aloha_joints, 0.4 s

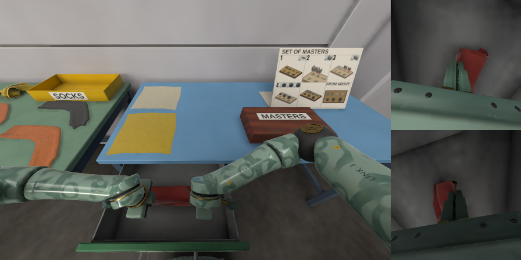R joints 88 13 -115 118 -151 90 -2, 348 -26 691, 12 0 -99, -99 2 -12, 2. L joints 76 49 -106 131 -163 91 -25, 353 180 686, 12 -1 -99, 99 0 12, 2. Torso joints 213. Base. Head 0 46. Camera 203 0 1247, 70 0 -72, 0 -100 0
[1.333, 0.847, -1.849, 2.289, -2.845, 1.587, -0.443, 0.02, 1.543, 0.233, -2.012, 2.054, -2.635, 1.570, -0.027, 0.02, 0.213, 0.000, 0.000, 0.000, 0.000, 0.801]

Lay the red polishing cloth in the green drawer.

[1.557, 0.708, -2.250, 2.275, -2.850, 1.353, -0.070, 0.01, 1.471, 0.212, -2.066, 2.052, -2.729, 1.559, 0.041, 0.00, 0.213, 0.000, 0.000, 0.000, -0.002, 0.801]
